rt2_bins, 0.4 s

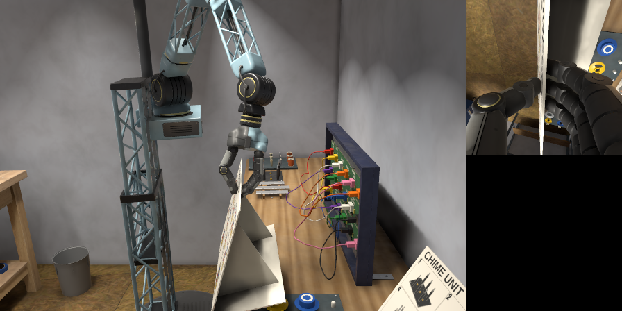R 272 -582 370, -22 -15 -96, 97 -14 -20, 0, tips 0 -14 175, 30 5 177, 0 6 177, -30 7 177. Base. Camera 186 -1568 753, 7 96 -28, 100 -9 -5

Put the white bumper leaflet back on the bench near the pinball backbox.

0 139 193 125 128 128 128 255 128 128 128 128 128 128 128 128 128 128 128 128 128 128 128
